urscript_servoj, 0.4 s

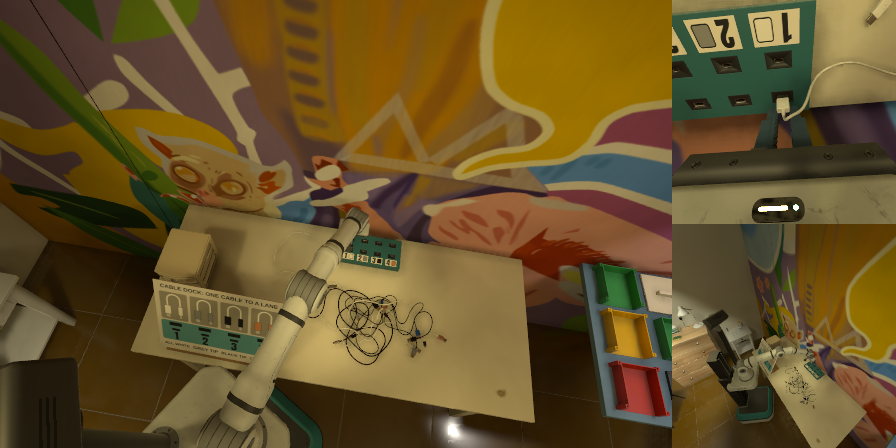R joints -11 74 44 8 48 -23, 836 175 806, 22 14 -96, -50 87 1, 14. Torso joints 511. Base. Camera 173 -166 2194, 41 26 -87, 62 -78 6
servoj([-0.1943, 1.2841, 0.7659, 0.1320, 0.8451, -0.4001])
rq_move(222)
set_torso([0.511])
set_base([0.000, 0.000, 0.0000])

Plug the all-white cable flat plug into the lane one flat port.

servoj([-0.1944, 1.3057, 0.7520, 0.1321, 0.8364, -0.4010])
rq_move(254)
set_base([0.000, 0.000, -0.0002])
